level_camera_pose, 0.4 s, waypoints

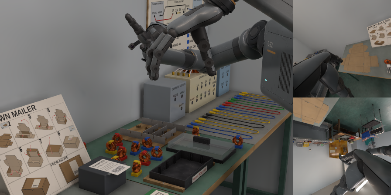R -22 156 1255, -49 -52 -70, 44 54 -72, 96, tips 17 -13 122, 29 106 123, 6 107 125, -13 40 67. L 72 184 870, 0 100 0, 99 0 14, 96, tips 17 13 122, 29 -106 123, 6 -107 125, -18 -107 121. Base. Camera 687, 0 27 96, 100 -1 0
R495539564451448430544554428096t500500500i500500500m500500500r500500500 L518546468500600500599500514096t500500500i500500500m500500500r500500500 B500500500

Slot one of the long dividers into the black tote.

R463573603405524481504448415096
